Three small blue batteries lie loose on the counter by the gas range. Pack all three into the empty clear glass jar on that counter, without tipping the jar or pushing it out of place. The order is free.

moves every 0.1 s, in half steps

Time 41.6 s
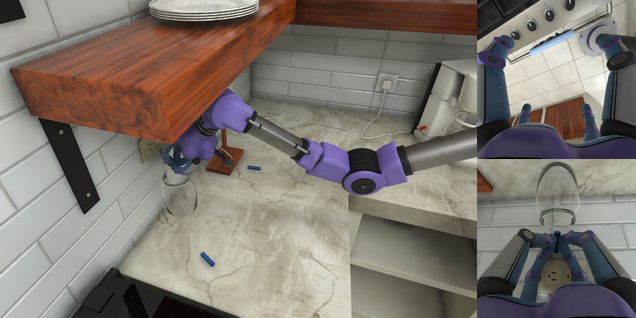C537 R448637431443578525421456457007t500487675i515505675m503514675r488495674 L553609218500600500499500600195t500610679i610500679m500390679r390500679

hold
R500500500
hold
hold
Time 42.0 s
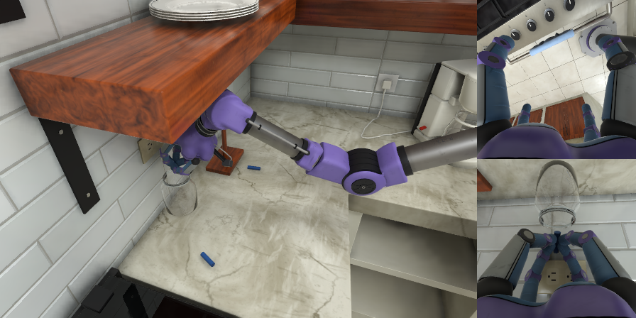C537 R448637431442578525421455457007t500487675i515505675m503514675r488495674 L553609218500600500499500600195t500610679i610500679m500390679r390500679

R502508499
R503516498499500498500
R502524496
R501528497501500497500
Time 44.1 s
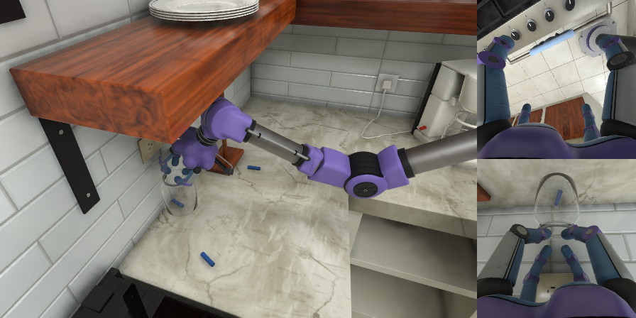C537 R448645431444579524421457457036t500472679i526500679m500527679r472500679 L553609218500600500499500600195t500610679i610500679m500390679r390500679

R500488500
R501476494i502499501
R511464473
R525460447501502502500i499500500
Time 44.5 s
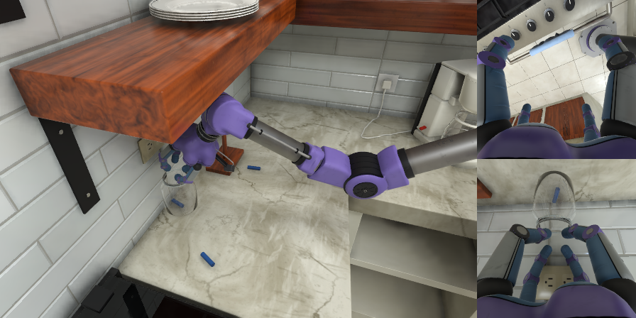C537 R450639427444579524421456457035t500472679i528500679m500527679r472500679 L553609218500600500499500600195t500610679i610500679m500390679r390500679

R534472426499504503500
R540490413497508502500
R540504410493512497500
R540510410487516492500
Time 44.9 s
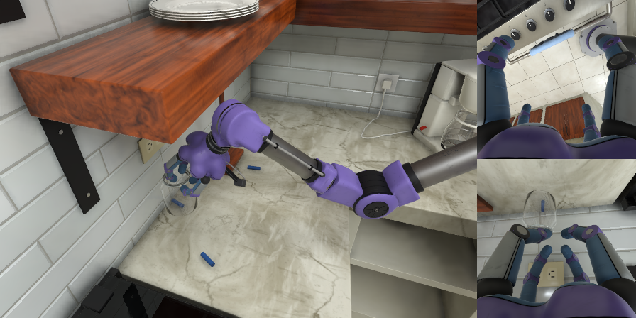C537 R458637409445580525418455464035t500472679i527500679m500527679r472500679 L553609218500600500499500600195t500610679i610500679m500390679r390500679

R536520415483520485500
R530530424481522479500
R524534433481520472500
R521536445480518470500
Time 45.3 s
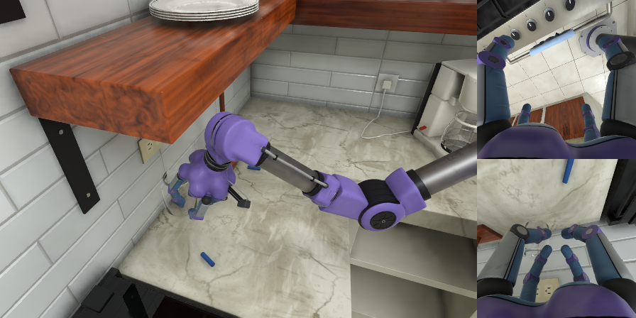C537 R465644393461590521408465483035t500472679i527500679m500527679r472500679 L553609218500600500499500600195t500610679i610500679m500390679r390500679

R516538455480516470500
R512538461480516470500
R510536464480514470500
R510536469480512470500
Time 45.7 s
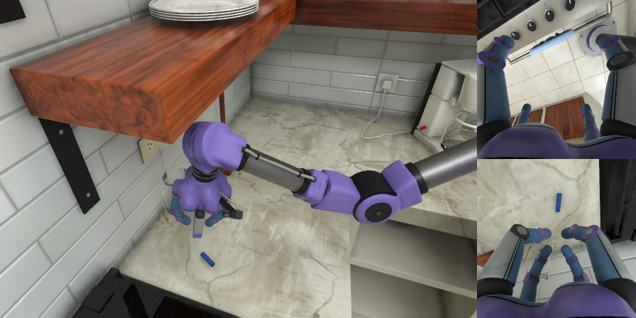C537 R468652385483598510401484497035t500472679i527500679m500527679r472500679 L553609218500600500499500600195t500610679i610500679m500390679r390500679

R510534476482512474500
R508530480484510477500
R504522485489508483500
R503512491493506490500
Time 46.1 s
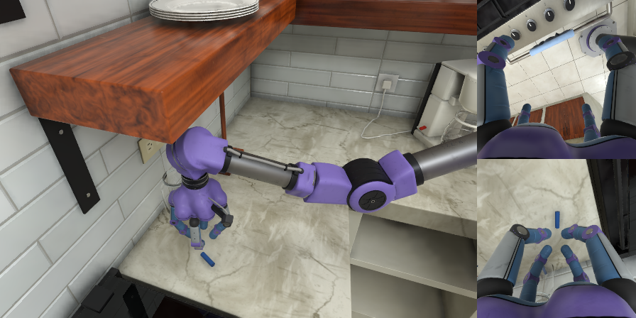C537 R470658380499600502400499505035t500472679i527500679m500527679r472500679 L553609218500600500499500600195t500610679i610500679m500390679r390500679

R502506496495502496500
hold
R500502500
R499500498500500500500
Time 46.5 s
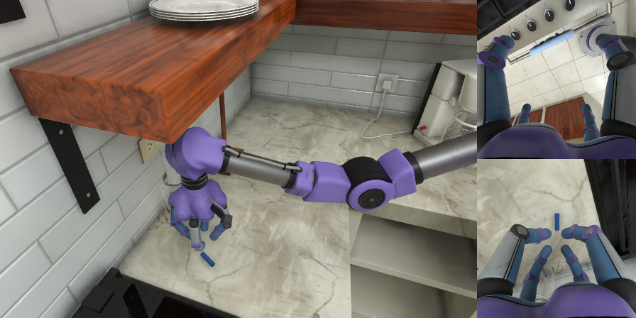C537 R471659380500600500400500506035t500472679i527500679m500527679r472500679 L553609218500600500499500600195t500610679i610500679m500390679r390500679

hold
R500500500
R500502500t500496500i505500500m500505500r496500500
R502510499
R504522495
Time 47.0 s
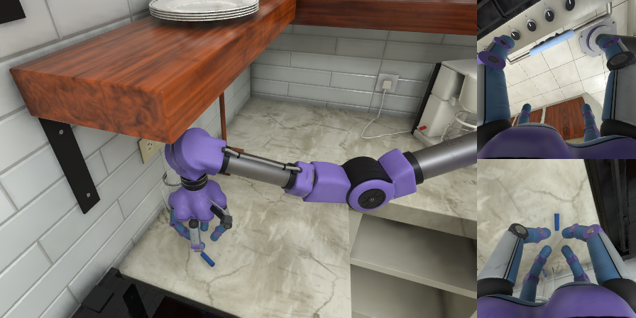C537 R471659380500600500400500506041t500470679i530500679m500530679r470500679 L553609218500600500499500600195t500610679i610500679m500390679r390500679

R505544489
R505562487500498500500
R505566489
R504560492
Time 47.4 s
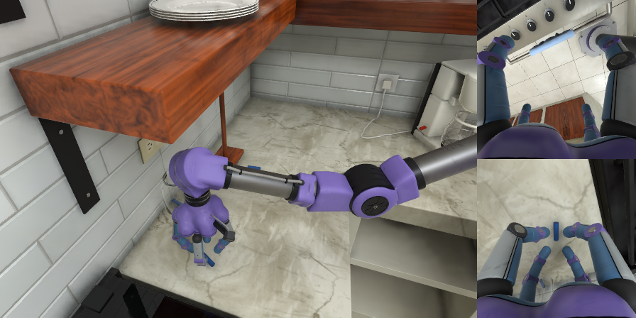C537 R472671378500600500400500505044t500468679i532500679m500532679r468500679 L553609218500600500499500600195t500610679i610500679m500390679r390500679

R502544496
R501532497
R500522500
R500518500
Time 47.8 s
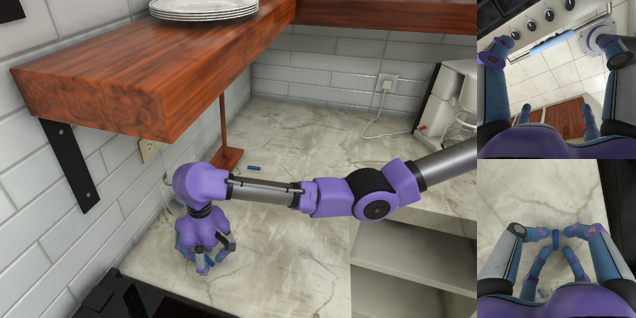C537 R472678377500600500400500505044t500468679i532500679m500532679r468500679 L553609218500600500499500600195t500610679i610500679m500390679r390500679

R500510500
hold
Ri500501500
hold
Rt500506500i494501500m500494500r506500500
Rt500512500i488500500m500488500r512500500
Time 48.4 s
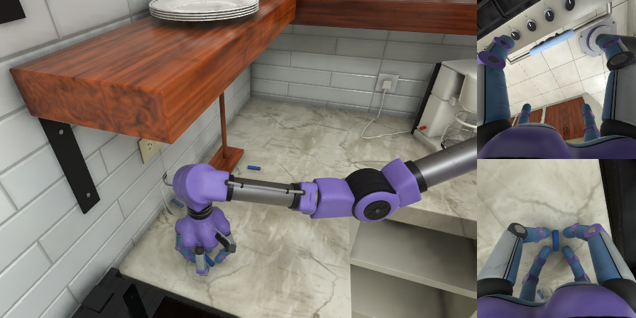C537 R472679377500600500400500505039t500471679i530500679m500530679r471500679 L553609218500600500499500600195t500610679i610500679m500390679r390500679

Rt500512500i488500500m500488500r513500500
Rt500506499i494500499m500494499r506500499
Rt500511494i483500491m500483491r517500491
Rt500520488i470500481m500470481r530500481
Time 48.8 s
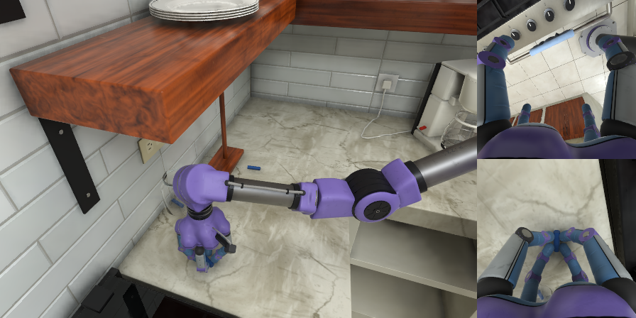C537 R472679377500600500400500505017t500482677i518502677m502518677r483498677 L553609218500600500499500600195t500610679i610500679m500390679r390500679

Rt500526483i463499473m499463473r537501473
R502494499i470495478m496470478r529504479
R500480500501500502500i470493478m495470478r527507480
R500460500503498505500i471492478r526509480
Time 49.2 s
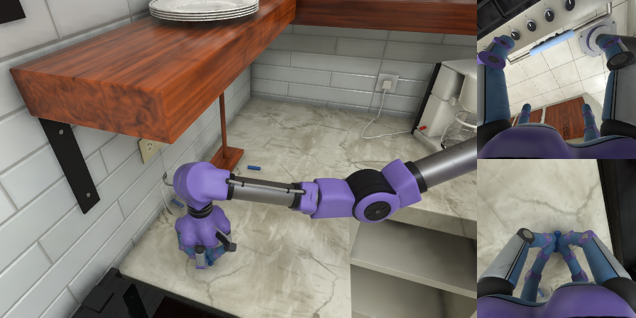C537 R472676377499600501400499505009t500485676i514505675m503514675r488495674 L553609218500600500499500600195t500610679i610500679m500390679r390500679

R499444503507496507500i471491478
R495430513513490515500i471490478r526510480
R491422526516488523500
R489420534518486526500i471489478m495470478r526511480
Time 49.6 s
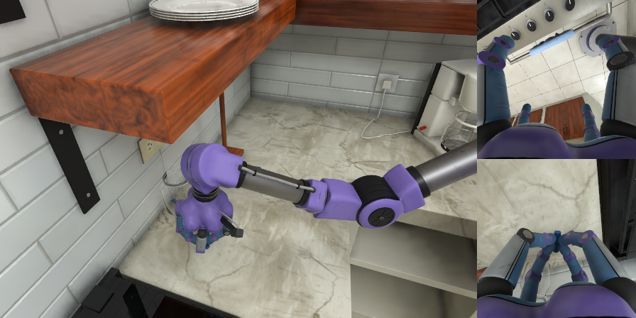C537 R470661381485598509401485497009t500485676i514505675m503514675r488495674 L553609218500600500499500600195t500610679i610500679m500390679r390500679

R487426538521484527500
R483430543521484527500i471487478r526512480
R482436551521484527500
R475442563522484529500t501522485i471486478m494470478r526514480
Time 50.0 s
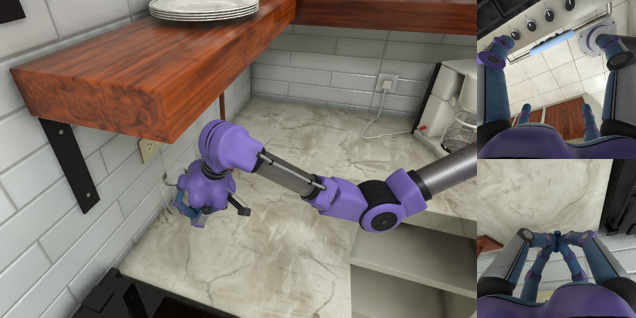C537 R466646392464591520407467481009t500485676i514504675m503514675r488495674 L553609218500600500499500600195t500610679i610500679m500390679r390500679

R471452571521482527500
R467462580520482525500i471484477r526515480
R463470588518484519500
R459482593515486514500t501522484i470483477m493470478r526516480
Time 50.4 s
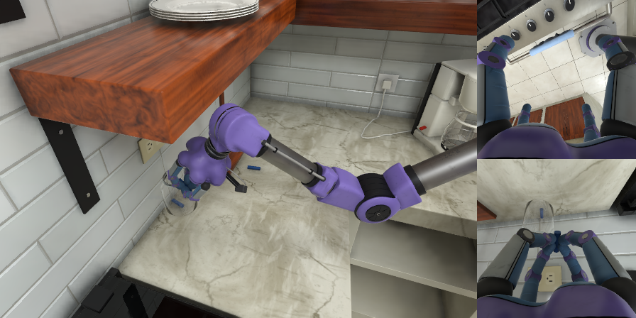C537 R458638409447581526417457465009t500485676i514504675m503514675r488495674 L553609218500600500499500600195t500610679i610500679m500390679r390500679

R458490594508488509500
R460498590505492504500t501522484i470482477m492470478r526517480
R463500581
R473502557t501522485i470480477r526519480
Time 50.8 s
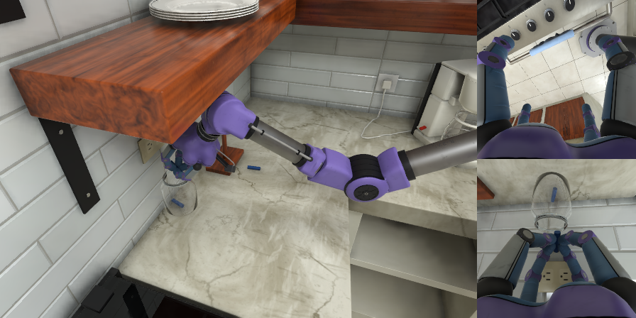C537 R450637427445579526419457460009t500486675i514504675m503514675r488495674 L553609218500600500499500600195t500610679i610500679m500390679r390500679

R484500537
R492500517t501522485i470479476r526519480
Rt501521485i469480474m490469477r526519479
Rt501520486i469479474
Rt501520486r526520479
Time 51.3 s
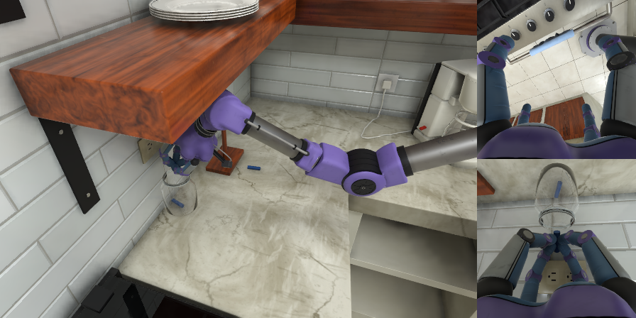C537 R448637430444579526420456460008t500486675i514503676m504514675r488497675 L553609218500600500499500600195t500610679i610500679m500390679r390500679

R500502500t502520486i469479474m489469477
R500508500t502520486r526521479
R500516500t502520486
R500524500t502520486m488469476
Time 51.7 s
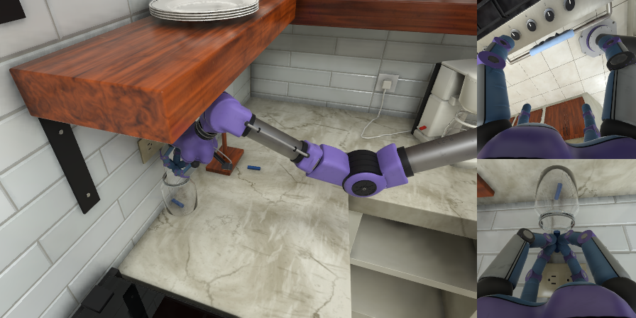C537 R448640430444579526420456460008t500486675i514503676m504514675r488497675 L553609218500600500499500600195t500610679i610500679m500390679r390500679

R501526497499500503500t502520486r525522479
R501526497t502520486
R500522500501498502500t502520486
R500512500t502520486m487469476r526522479
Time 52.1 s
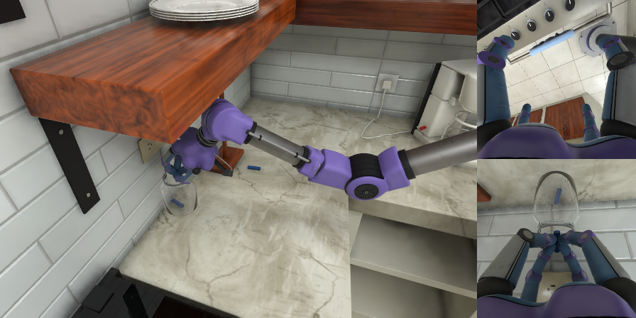C537 R448645430443578526420456459008t500486675i514503676m504514675r488497675 L553609218500600500499500600195t500610679i610500679m500390679r390500679

Rt502520486
Rt502520486
Rt502520486m486469476
Rt502516490i474485480m493474482r522515484
Rt501505497i491496495m496491495r507504496
Rt500499500i501500500m500501500r499500500
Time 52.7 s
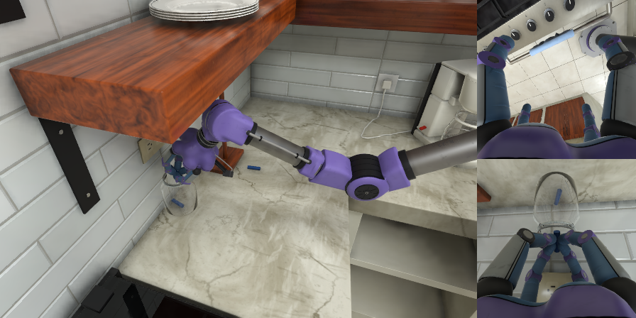C537 R448645430443578526420455459009t500486675i515503676m504515676r488496675 L553609218500600500499500600195t500610679i610500679m500390679r390500679

Rt500497500i503500500m500503500r497500500
Rt500495500i505500500m500505500r495501500
Rt500493502i508499502m498509502r489502502
Rt500492502i508498502m497509502r489503503
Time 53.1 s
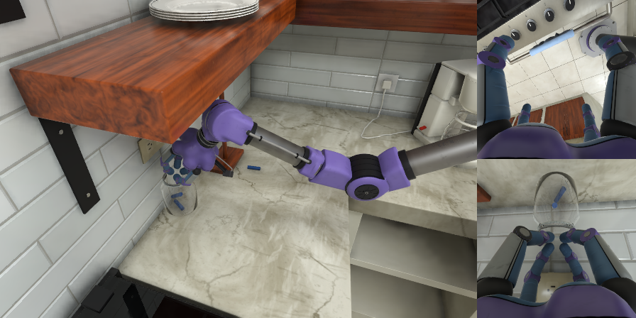C537 R448645430443578526420455459022t500479676i521503677m503521677r480498676 L553609218500600500499500600195t500610679i610500679m500390679r390500679

Rt500493502i507498502m497507502r491502503
Rt500495502i504498501m498504502r495502502
Ri503499501
R500498500
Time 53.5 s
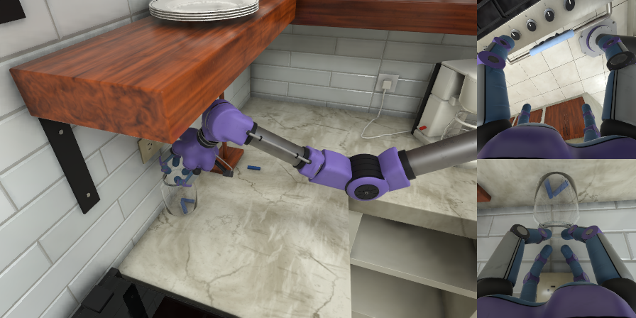C537 R448645430443578526420455459034t500473679i526501678m500527679r474500678 L553609218500600500499500600195t500610679i610500679m500390679r390500679

R500488500
R503474505
R526462521
R550460541501500502500
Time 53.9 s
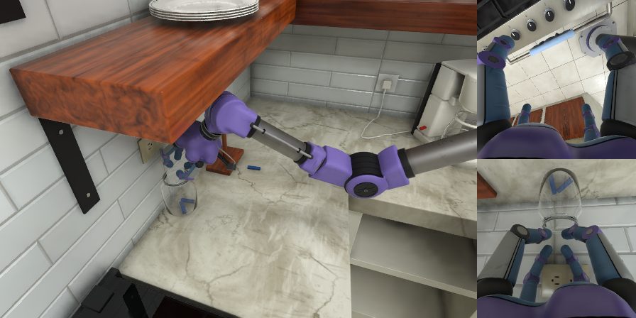C537 R452639433443577526421455459034t500473679i527501679m500527679r474500678 L553609218500600500499500600195t500610679i610500679m500390679r390500679

R571474558
R580490564502498499500
R582502568501496494500
R580510569502494492500
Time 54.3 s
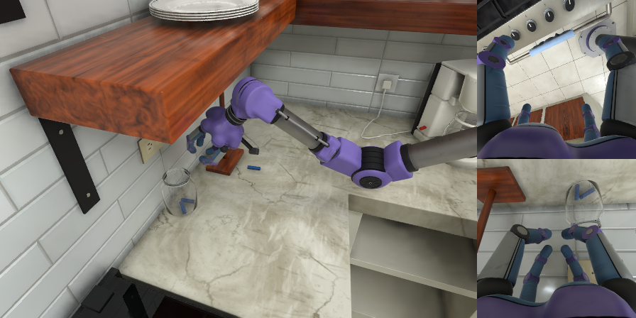C537 R468637446443578527421456457034t500473679i527500679m500527679r474500678 L553609218500600500499500600195t500610679i610500679m500390679r390500679

R577518566498494487500
R572522563497494481500
R568526560494494477500
R565532557492494474500
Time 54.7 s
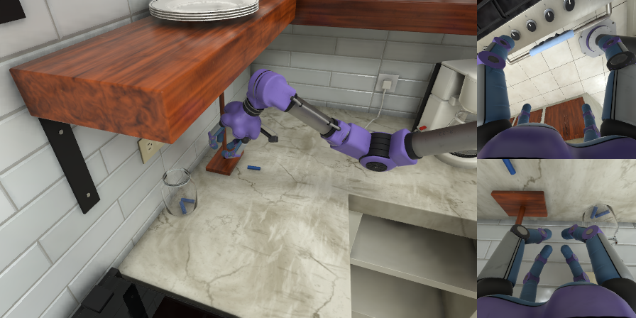C537 R484642459452585523418466454034t500473679i527500679m500527679r474500678 L553609218500600500499500600195t500610679i610500679m500390679r390500679

R564538558490494471500
R561540558489492466500
R560542556487492463500
R556542554485492464500
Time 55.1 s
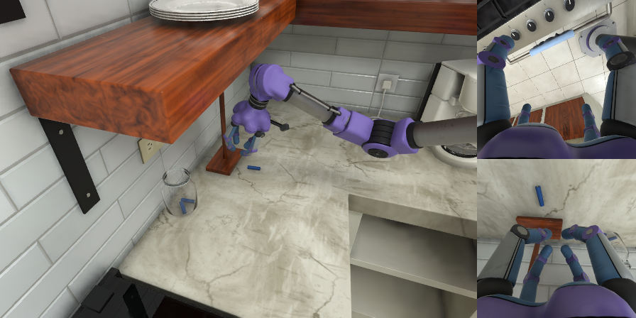C537 R497651470473595513414482452034t500473679i527500679m500527679r474500678 L553609218500600500499500600195t500610679i610500679m500390679r390500679

R550538548488492467500
R541532540488492472500
R532524529490494478500
R521516520494496485500
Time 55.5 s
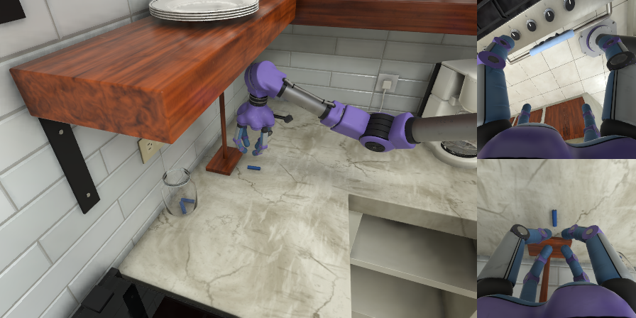C537 R506657478490599503415493448034t500473679i527500679m500527679r474500678 L553609218500600500499500600195t500610679i610500679m500390679r390500679

R510508510
R502504503501500497500
R501502502
hold
hold
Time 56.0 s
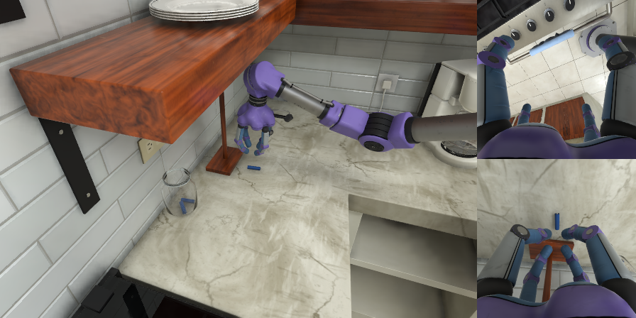C537 R507658479492600503415495448034t500473679i527500679m500527679r474500678 L553609218500600500499500600195t500610679i610500679m500390679r390500679

hold
R502510499499500498500t500495500i505500500m500505500r495500500
R503524498
R505546497498500497500
R508562497499498496500
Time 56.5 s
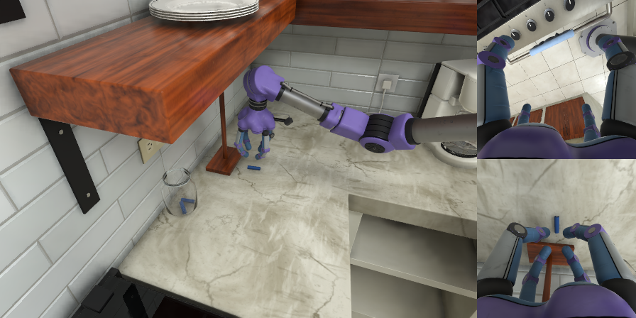C537 R508663478494600502415496448043t500468679i531500679m500531679r469500678 L553609218500600500499500600195t500610679i610500679m500390679r390500679

R505566497498498494500
R503560498
R502544499499500498500
R502532499499500498500
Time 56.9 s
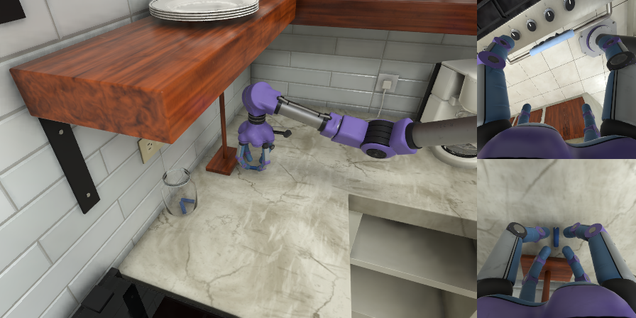C537 R509676478497600501415498447044t500468679i532500679m500532679r469500678 L553609218500600500499500600195t500610679i610500679m500390679r390500679

R500524500
R500518500
hold
R500504500
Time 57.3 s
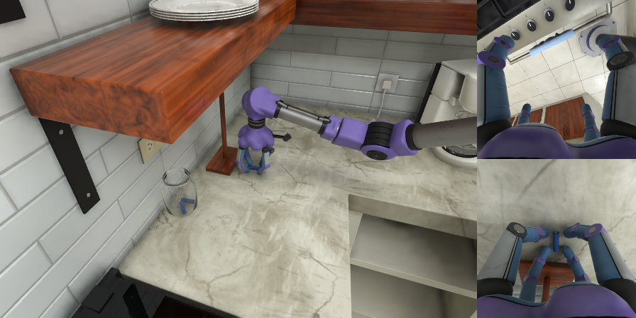C537 R509679478498600501415498447044t500468678i532501678m500532679r469500678 L553609218500600500499500600195t500610679i610500679m500390679r390500679

hold
Ri500499501
Rt500505501i495499501m500494500r505500501
Rt500511500i489499500m500488499r511500500
Rt500512500i488500500m500487500r512500500
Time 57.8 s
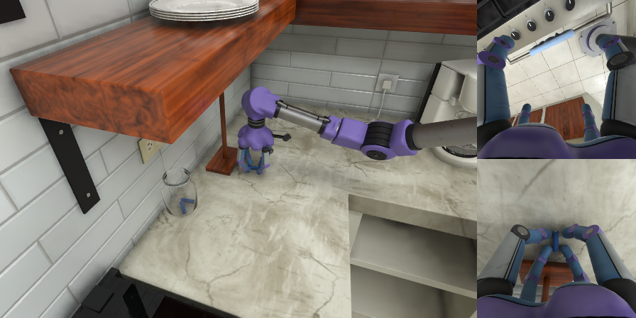C537 R509679478498600501415498447030t500475679i526500679m500525679r475500679 L553609218500600500499500600195t500610679i610500679m500390679r390500679

Rt500504499i496500499m500497499r503500499
Rt500511494i483500491m500484491r517500491
Rt500520488i470500481m500471481r530500481
R500500500t500526483i463500474m500463474r537500474
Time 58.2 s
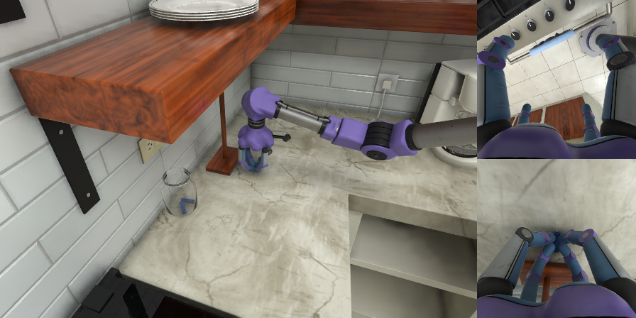C537 R509679478498600501415498447011t500484676i515504675m503514675r487496674 L553609218500600500499500600195t500610679i610500679m500390679r390500679

R500492500i470496479m497470479r530504479
R500478500t500520486i471493479m496471479r526508480
R499460498502502503500i472491480r526509481
R494446495504502509500r526510480
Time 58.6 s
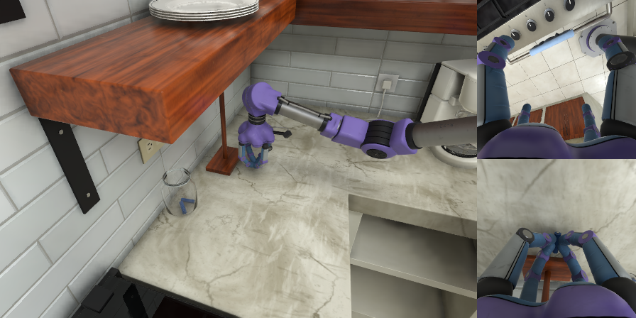C537 R508673478495600502415497448009t500486675i514505675m502514674r488494674 L553609218500600500499500600195t500610679i610500679m500390679r390500679

R479432480507504517500i472490479m496471479r526511480
R464422469509506523500
R451422456511506527500i472488479m495471479r526512480
R445430451510506529500
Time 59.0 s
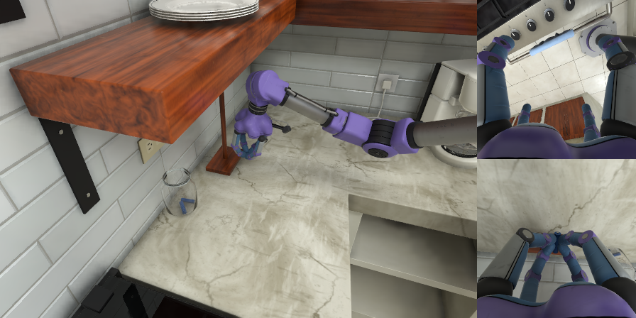C537 R499657470478597510414486451009t500486675i514505675m503514674r488494674 L553609218500600500499500600195t500610679i610500679m500390679r390500679

R439438445511508531500i472487479r526514480
R437442446510508532500
R436448445510506532500i472485479r526515480
R436456445509506530500
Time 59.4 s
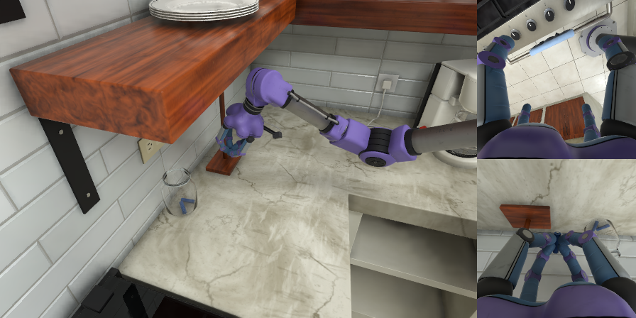C537 R485645459458589518417470453009t500486675i514504675m503514675r488495674 L553609218500600500499500600195t500610679i610500679m500390679r390500679

R435464443508506526500t501520487i472484478m494471478r526517480
R433470444506504523500
R431476445503504519500t501520487i472483478m493470478r526518480
R430484443504504517500t501520487i472482478
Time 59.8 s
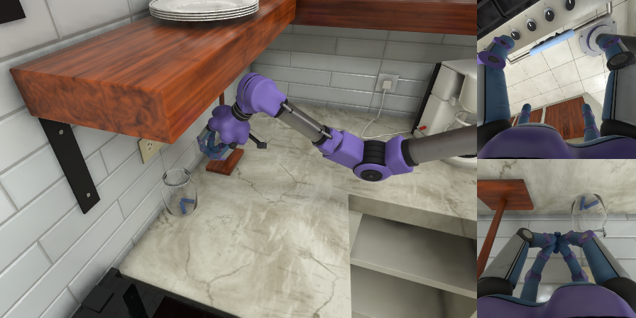C537 R470639448446581523420459455009t500486675i514504675m503514675r488495674 L553609218500600500499500600195t500610679i610500679m500390679r390500679

R425488440503504512500t501520486i472481477m492470478r526519479
R421494437501504509500
R425498440t501520487i471480477r526520479
R431502445
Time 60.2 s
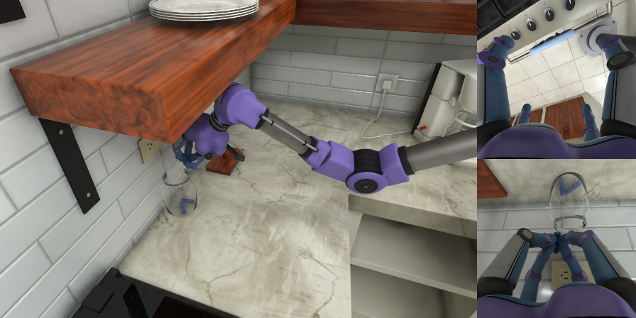C537 R454637435443578524421456457009t500486675i514504675m503514675r488495674 L553609218500600500499500600195t500610679i610500679m500390679r390500679

R449502460t501520487i471479477m491470478r526521479
R469502475t501520486i471478476r526522478
R488502489t501520486
Rt501520486m490470477r526523478
